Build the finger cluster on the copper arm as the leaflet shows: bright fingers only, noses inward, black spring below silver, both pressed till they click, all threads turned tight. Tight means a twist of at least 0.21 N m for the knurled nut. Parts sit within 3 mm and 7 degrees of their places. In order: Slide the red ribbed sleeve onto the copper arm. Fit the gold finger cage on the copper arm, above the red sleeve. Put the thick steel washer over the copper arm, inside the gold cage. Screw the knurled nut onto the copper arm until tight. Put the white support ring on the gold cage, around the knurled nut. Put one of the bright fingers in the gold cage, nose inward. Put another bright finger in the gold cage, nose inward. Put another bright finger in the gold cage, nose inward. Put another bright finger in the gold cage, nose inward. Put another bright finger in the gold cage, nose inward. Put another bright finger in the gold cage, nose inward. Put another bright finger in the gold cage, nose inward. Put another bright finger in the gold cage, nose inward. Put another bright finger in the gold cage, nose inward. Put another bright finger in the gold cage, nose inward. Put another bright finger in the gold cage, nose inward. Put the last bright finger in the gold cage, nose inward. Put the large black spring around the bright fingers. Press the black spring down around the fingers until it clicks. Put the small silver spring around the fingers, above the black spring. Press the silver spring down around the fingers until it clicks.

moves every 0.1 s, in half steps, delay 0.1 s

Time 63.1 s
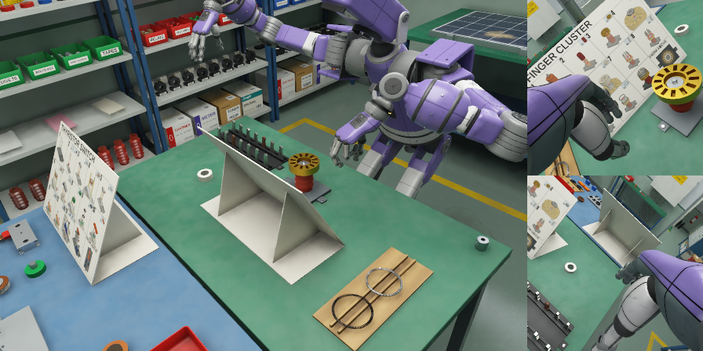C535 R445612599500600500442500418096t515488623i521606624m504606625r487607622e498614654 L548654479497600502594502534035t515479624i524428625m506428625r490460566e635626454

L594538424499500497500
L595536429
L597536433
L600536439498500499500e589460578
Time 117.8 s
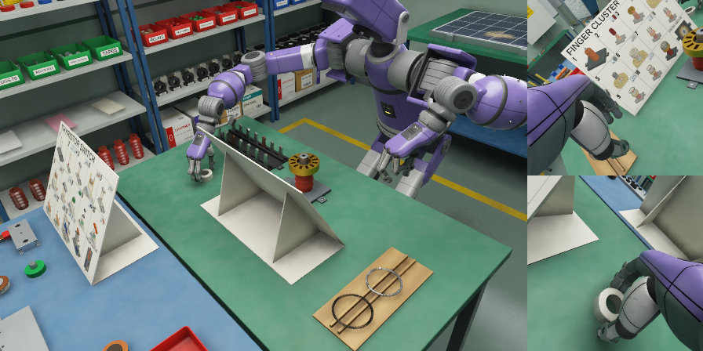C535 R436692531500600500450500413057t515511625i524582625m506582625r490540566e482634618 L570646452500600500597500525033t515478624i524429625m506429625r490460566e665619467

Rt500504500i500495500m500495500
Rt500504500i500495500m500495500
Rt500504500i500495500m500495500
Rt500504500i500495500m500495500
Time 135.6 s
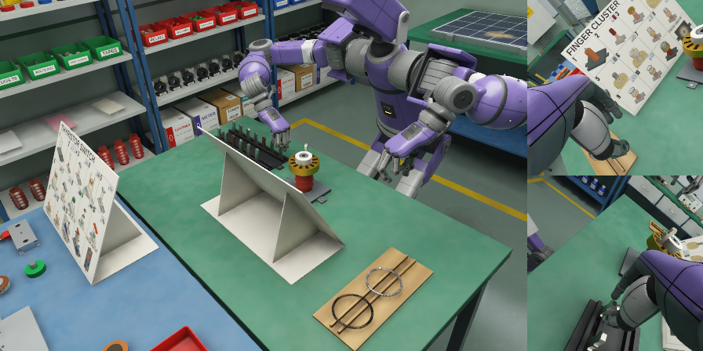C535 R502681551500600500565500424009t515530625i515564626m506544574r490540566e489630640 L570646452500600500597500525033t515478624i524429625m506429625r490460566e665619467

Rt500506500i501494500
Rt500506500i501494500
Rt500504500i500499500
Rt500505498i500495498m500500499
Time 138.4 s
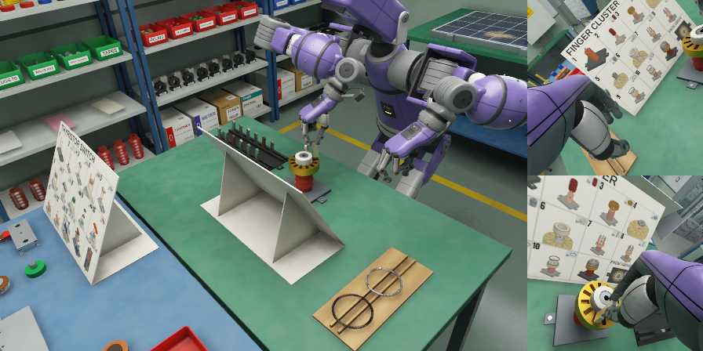C535 R526653508499600500402499482001t515536624i516559626m506544563r490542556e500590564 L570646452500600500597500525033t515478624i524429625m506429625r490460566e665619467

hold
R500502500501506503500
R500504500500512504500
R500506500
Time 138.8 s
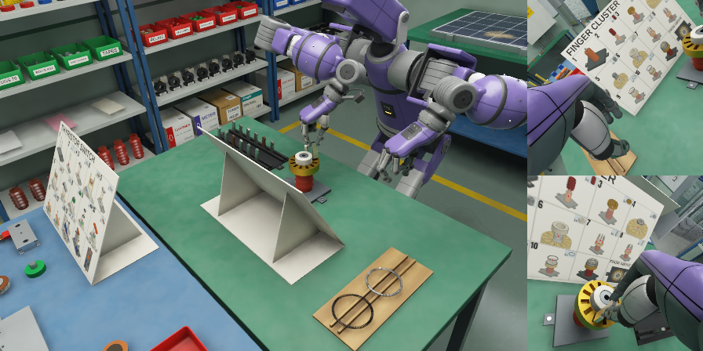C535 R526654508497600500401497485002t515535624i516559626m506545563r490543556e500590564 L570646452500600500597500526033t515478624i524429625m506429625r490460566e665619467

R498506499
R498508499500502500500
R500508500
hold
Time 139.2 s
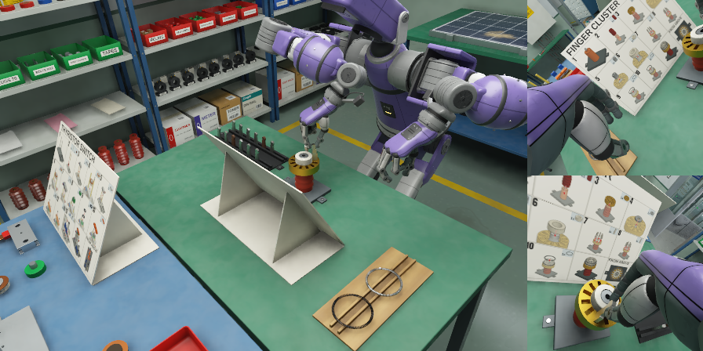C535 R526655507497600499401497489002t515535624i516559626m506545563r490543556e501591562 L570646452500600500597500525033t515478624i524429625m506429625r490460566e665619467

hold
hold
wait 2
R500508500t501506498i500494498
R500516500500498500500t501500500i500499500
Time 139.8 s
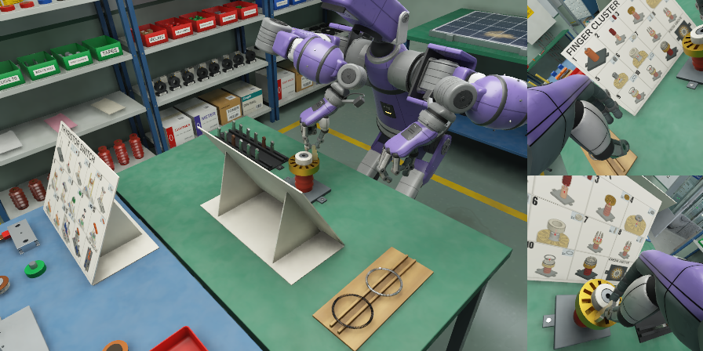C535 R526656508497600500401497489002t515535624i516559626m506545563r490543556e501591562 L570646452500600500597500525033t515478624i524429625m506429625r490460566e665619467

R500514500t500499500i500501500
R500506500t500499500i500502500
R500502500t500498500i500502500
Rt500497500i500503500
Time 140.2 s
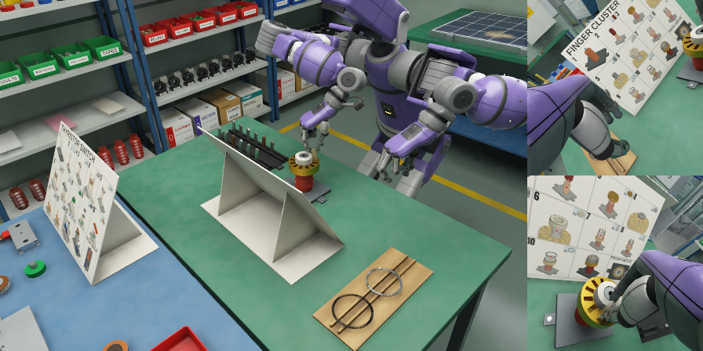C535 R526658508497600500401497488005t515533625i516561626m506545563r490543556e500593562 L570646452500600500597500525033t515478624i524429625m506429625r490460566e665619467

Rt500495500i500505500m500498503r500498504
Rm500499504r500497506
Ri499502500m500499507r500498507
R500494500r500499506
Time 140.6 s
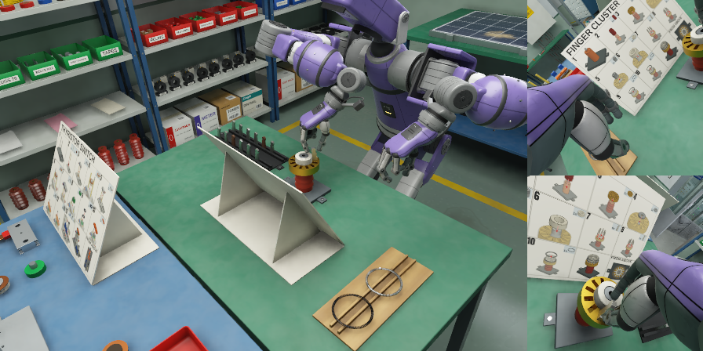C535 R526658508497600500401497488011t515529625i516566626m507544566r490541560e500593562 L570646452500600500597500525033t515478624i524429625m506429625r490460566e665619467

R499462502500506500500m500500503r500500504
R491432511500512500500m500500502r500500503e505460522
R465442537500520500500m500500502e491460546
R437470565500530500500e479464569
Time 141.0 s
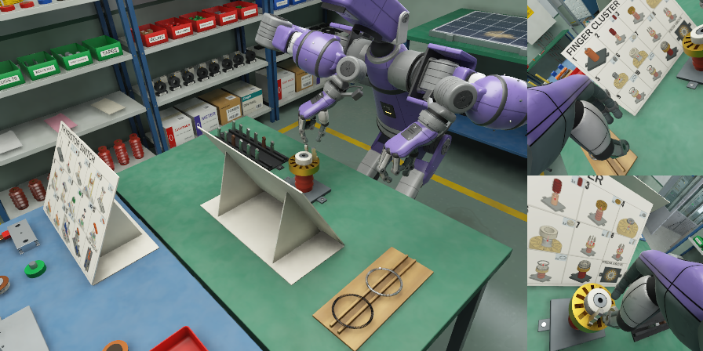C535 R524649509497600499400497494012t515528625i515566626m507544570r490540565e501588564 L570646452500600500597500525033t515478624i524429625m506429625r490460566e665619467

R419506579501538498500m500500502e468484576
R419532579501540498500m500500502e462508570
R419542579501542498500m500500502
R419542579501544498500m500500502
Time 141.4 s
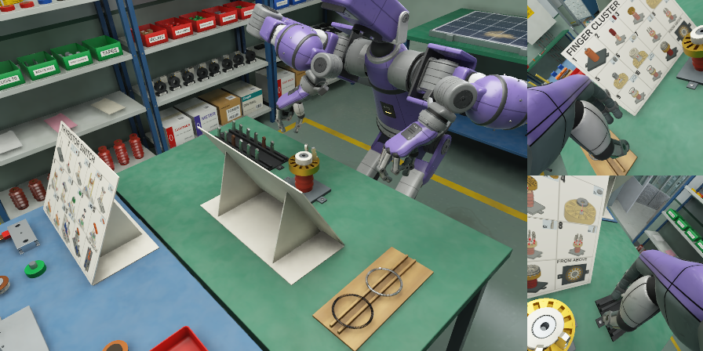C535 R505653529498600500404498526011t515528625i515566626m507544573r490541566e492587583 L570646452500600500597500525033t515478624i524429625m506429625r490460566e665619467

R419542579500544500500
R419542579500542500500
R419542579500542500500e480530572
R420542578500540500500e485528571
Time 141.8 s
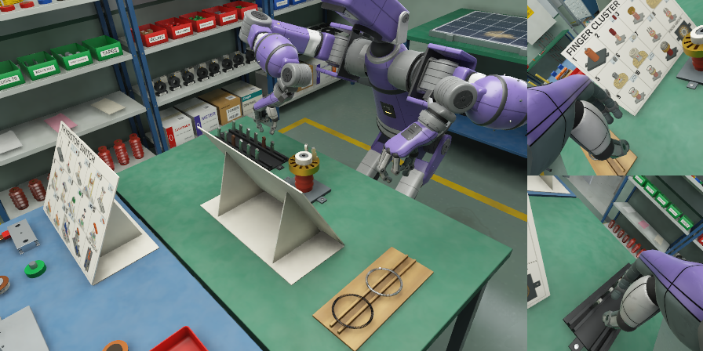C535 R489661544499600500415500553011t515528625i515565626m507543574r490541566e486593596 L570646452500600500597500525033t515478624i524429625m506429625r490460566e665619467

R421542576500538500500e488534570
R425544574500532500500e493534561
R435550564500524500500
R452554548500514500500
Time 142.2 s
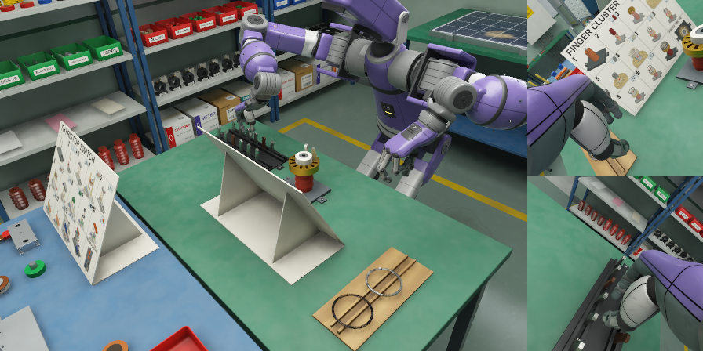C535 R472671561500600500432500574011t515528625i515565626m507543574r490541566e484600611 L570646452500600500597500525033t515478624i524429625m506429625r490460566e665619467

R473550526
R489542510
R496526502
hold
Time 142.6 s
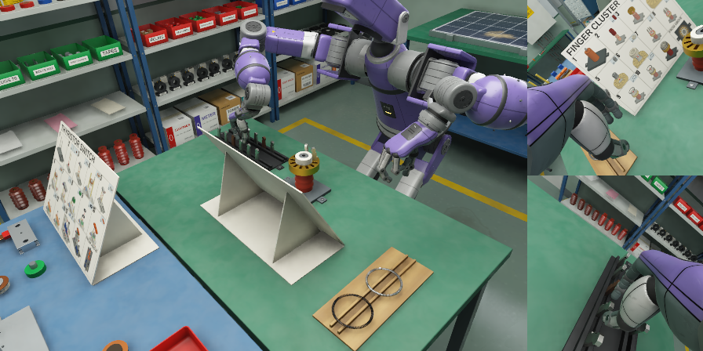C535 R466681566500600500435500576011t515528625i515565626m507543574r490541566e483607616 L570646452500600500597500526033t515478624i524429625m506429625r490460566e665619467

hold
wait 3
R501500498
hold
hold
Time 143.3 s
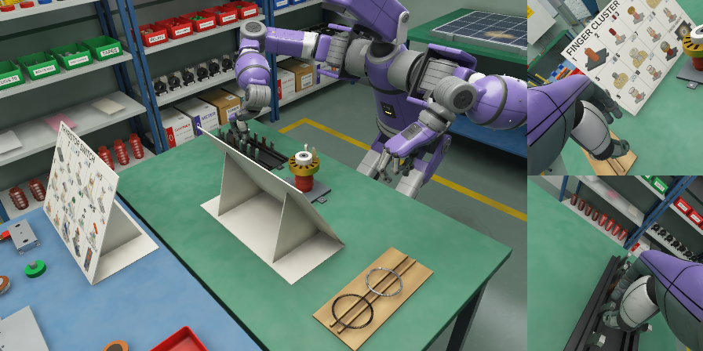C535 R466681566500600500435500576011t515528625i515565626m507543574r490541566e483607616 L570646452500600500597500525033t515478624i524429625m506429625r490460566e665619467

hold
Rt500506500i501493500
R501502498
Rt500506500i501492500
Rt500505500i501492500
